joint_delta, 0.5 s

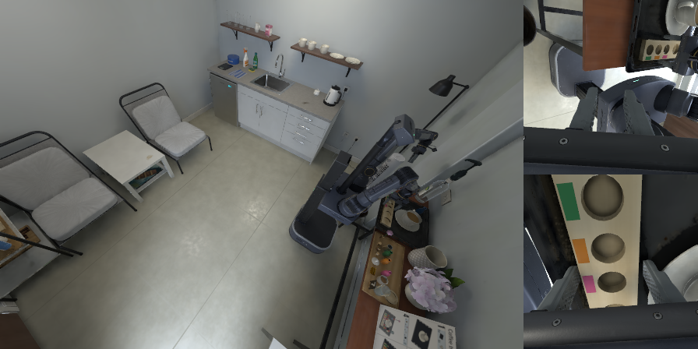R joints -62 43 -19 102 -10 60 -37, 333 48 1024, 0 -19 -98, 100 0 0, 75. L joints 12 7 -34 78 15 106 -43, 321 418 1215, 0 -57 -82, 0 -82 57, 31. Torso joints 584. Base. Camera -259 -1094 2167, -27 55 -79, 83 54 9

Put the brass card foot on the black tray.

R499430492506486561489497 L499499500501500500501500 B500500500
